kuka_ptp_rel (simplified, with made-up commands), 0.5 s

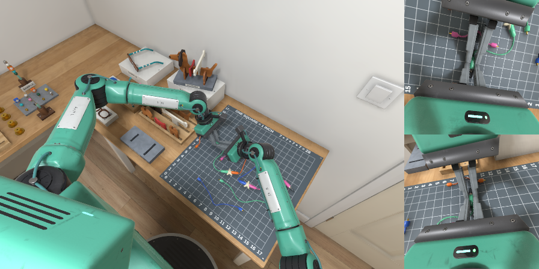R joints 46 13 -56 84 -100 58 -45, 595 129 824, 0 82 -57, 100 1 0, 9. L joints 78 46 -94 98 -83 59 -43, 595 157 822, 0 -43 -90, -100 -1 0, 11. Torso joints 590. Base. Camera 183 -135 1637, 41 37 -83, 63 -77 -3

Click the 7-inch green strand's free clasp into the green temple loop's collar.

R: PTP_REL {A1 -0.13, A2 0.18, A3 0.06, A4 0.36, A5 -0.07, A6 -0.13, A7 0.41}
R: GRIP(23.5)
L: PTP_REL {A1 -0.11, A2 0.08, A3 0.07, A4 0.01, A5 0.15, A6 -0.01, A7 -0.16}
L: GRIP(24.9)
